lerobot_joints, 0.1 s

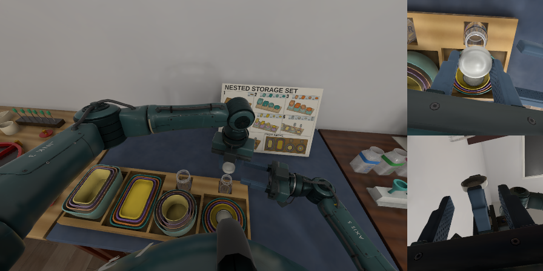R joints 7 28 -18 93 -62 62 -89, 428 -81 150, 18 98 0, -98 18 -1, 59. L joints 77 10 -86 87 76 -91 67, 438 -26 157, 1 1 -100, -17 -98 -1, 40. Torso joints 418. Base. Head 8 43. Camera 111 11 592, 72 10 -68, 14 -99 0
{"right_j1.pos": 7.0, "right_j2.pos": 27.8, "right_j3.pos": -18.2, "right_j4.pos": 93.4, "right_j5.pos": -62.3, "right_j6.pos": 62.1, "right_j7.pos": -88.8, "right_grip.pos": 53, "left_j1.pos": 76.9, "left_j2.pos": 9.6, "left_j3.pos": -86.2, "left_j4.pos": 87.5, "left_j5.pos": 76.3, "left_j6.pos": -91.1, "left_j7.pos": 67.3, "left_grip.pos": 36, "t1.pos": 418.5, "forward.pos": 0.0, "left.pos": 0.0, "turn_left.pos": 0.0, "pan.pos": 7.8, "tilt.pos": 43.1}

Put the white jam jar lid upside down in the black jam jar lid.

{"right_j1.pos": 7.2, "right_j2.pos": 27.7, "right_j3.pos": -18.4, "right_j4.pos": 93.3, "right_j5.pos": -62.4, "right_j6.pos": 61.9, "right_j7.pos": -88.7, "right_grip.pos": 53, "left_j1.pos": 76.8, "left_j2.pos": 9.6, "left_j3.pos": -86.2, "left_j4.pos": 87.4, "left_j5.pos": 76.2, "left_j6.pos": -91.2, "left_j7.pos": 67.4, "left_grip.pos": 26, "t1.pos": 418.5, "forward.pos": 0.0, "left.pos": -0.1, "turn_left.pos": 0.0, "pan.pos": 8.0, "tilt.pos": 43.1}
